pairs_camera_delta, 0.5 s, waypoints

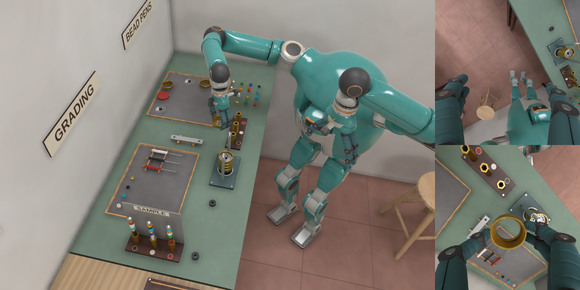R 5 -97 1431, -1 66 75, 56 63 -54, 52, tips 0 -35 145, 12 35 147, -12 34 146. L 323 4 1035, -2 66 75, -65 -58 49, 126, tips 0 75 145, 12 -74 147, -12 -74 147. Base. Camera 1222, 2 -66 -75

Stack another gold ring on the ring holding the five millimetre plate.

R: position x=+28 y=+81 z=-47 rotation rx=-0.3 ry=-3.6 rz=-4.1 grip=-16 thumb thumb_x=+0 thumb_y=+14 thumb_z=-3 index index_x=+0 index_y=-11 index_z=-2 middle middle_x=+0 middle_y=-11 middle_z=-2 | L: position x=+0 y=+1 z=+1 rotation rx=-0.1 ry=+0.0 rz=-0.1 | base forward=+0 left=+0 turn_left=+0.0
